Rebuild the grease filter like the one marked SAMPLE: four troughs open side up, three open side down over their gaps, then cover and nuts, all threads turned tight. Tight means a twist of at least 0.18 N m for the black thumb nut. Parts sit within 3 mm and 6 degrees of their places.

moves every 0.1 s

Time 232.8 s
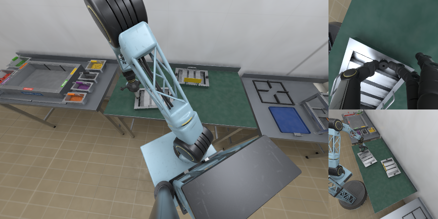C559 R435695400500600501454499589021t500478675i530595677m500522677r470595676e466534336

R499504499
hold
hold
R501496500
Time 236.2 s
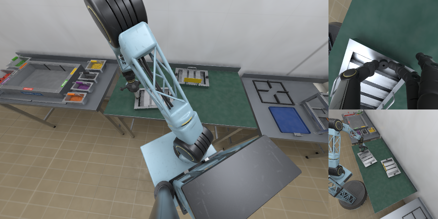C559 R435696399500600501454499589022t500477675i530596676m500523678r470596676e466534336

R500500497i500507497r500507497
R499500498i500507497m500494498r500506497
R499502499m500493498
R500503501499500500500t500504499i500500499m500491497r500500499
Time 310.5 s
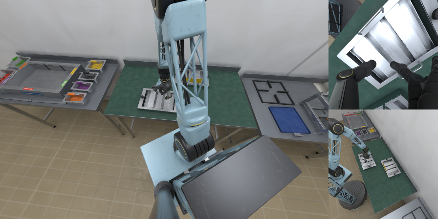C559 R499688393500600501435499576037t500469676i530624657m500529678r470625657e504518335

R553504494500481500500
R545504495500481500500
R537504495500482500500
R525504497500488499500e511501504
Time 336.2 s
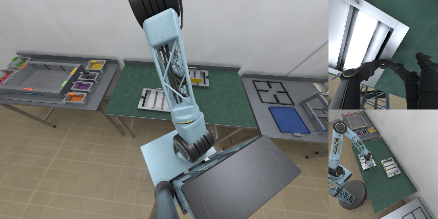C559 R525698389500600500597500525019t500477675i530595676m500520678r470595676e489528344

hold
hold
R499500501499520500500
R499500501499539500500
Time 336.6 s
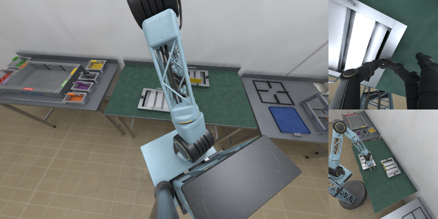C559 R524698389500600500599500515019t500477675i530595676m500520678r470595676e487528344

R499500501500535500500
R499500501
hold
hold
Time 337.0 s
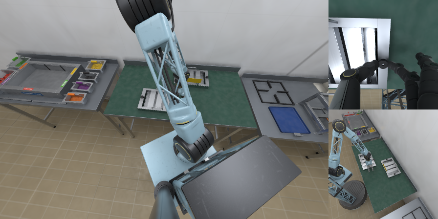C559 R524698389500600500599500484019t500477675i530595676m500520678r470595676e483530344

R499500501500514500500
R499500501500525500500
R499500501500522500500
hold
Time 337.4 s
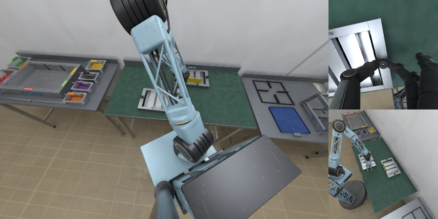C559 R525698389501600500592500461019t500478675i530595676m500520678r470595676e480531344

hold
hold
R499500501499514501500
R499500501499526501500e484509500
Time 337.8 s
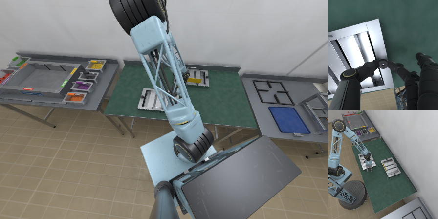C559 R524698389500600500589500455019t500477675i530595676m500520678r470595676e479532344

R499500501500522500500
hold
R500500501500502500500
hold
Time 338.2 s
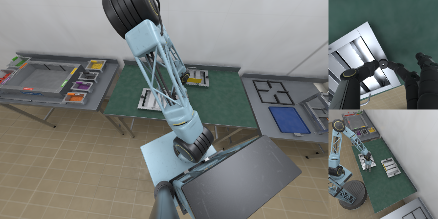C559 R524697389500600500579500439020t500478675i530595676m500520678r470595676e475534343

hold
R499500501500514501500t500523490m500462481
R499500501500526500500
R499500501500523500500
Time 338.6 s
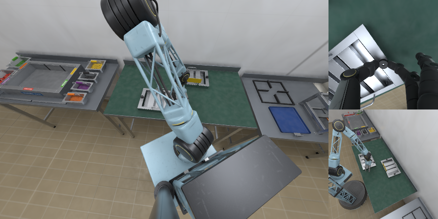C559 R524697389500600500568500427020t500478675i530595676m500521678r470595676e472535343

hold
R498501499
hold
Rt500521491m500463481
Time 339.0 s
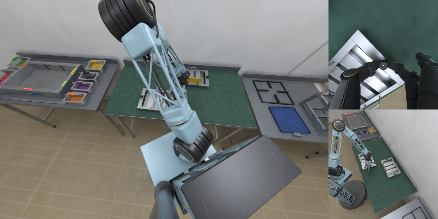C559 R524697390500600500561500421019t500479675i530595676m500520678r470595676e471536343

hold
Rt500511496m500481492
Rt500501500m500499500
R500501499t500499500m500501500
hold
Rt500499500
Rt500499500m500500499
Rt500495500i500502499m500504500r500502499
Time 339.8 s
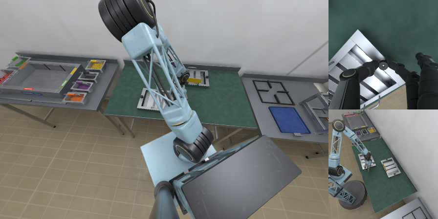C559 R524697389500600500561500421024t500476675i530595676m500523678r470595676e472536343

Rt500490500i500515492m500510500r500515492
Rt500490500i500522487m500509500r500519489
Rt500494501i500522486m500504500r500519488
Rt500499501i500514490r500515489
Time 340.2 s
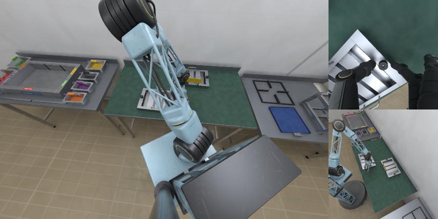C559 R524697389500600500561500421041t500467675i530615665m500531678r470613666e472536343

Ri500508493r500511491
Ri500505496r500507494
Ri500504497r500504497
R500498500
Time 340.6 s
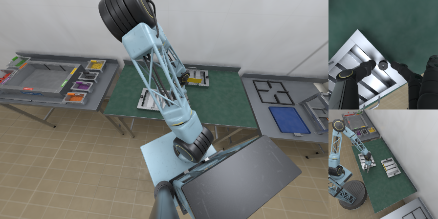C559 R524697389500600500561500421040t500467676i530621660m500531678r470623658e472536343

R500497500
R500493500
R500488500
R500483500
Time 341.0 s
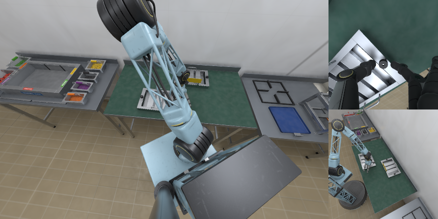C559 R524695389500600500561500421040t500468676i530625657m500531678r470624657e472534341

R500480500
R500474500e498489479
R500467500e498486472
R500460500e500483467
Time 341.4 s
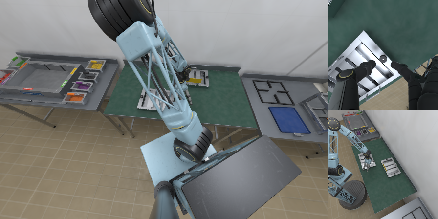C559 R524686389500600500561500421040t500468676i530625657m500531678r470624657e471529332

R500456500e503482464
R500460500e503484468
R500468500
R500479500
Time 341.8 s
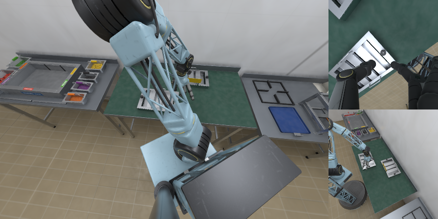C559 R524669389500600501561500421040t500468676i530625657m500531678r470624657e473523319

R500487501
R500493500
hold
hold
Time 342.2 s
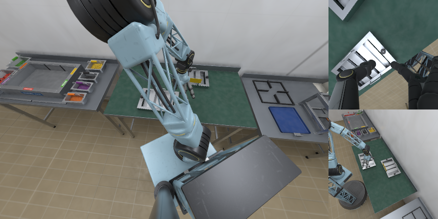C559 R524665389500600500561500421040t500468676i530625657m500531678r470624657e473521316

R500500501
hold
hold
hold
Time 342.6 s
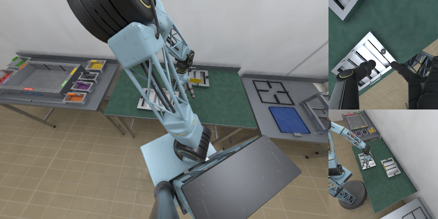C559 R524665389500600500561500421040t500468676i530625657m500531678r470624657e473522317

hold
hold
hold
hold
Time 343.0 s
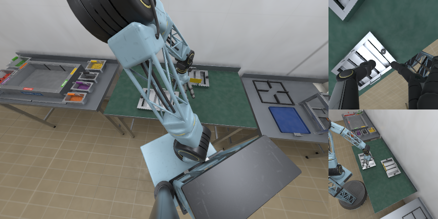C559 R524665389500600500561500421040t500468676i530625657m500531678r470624657e473522317

hold
hold
hold
hold
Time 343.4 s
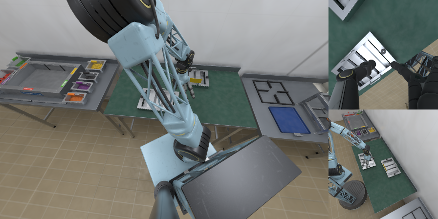C559 R524665389500600500561500421040t500468676i530625657m500531678r470624657e473522317

done
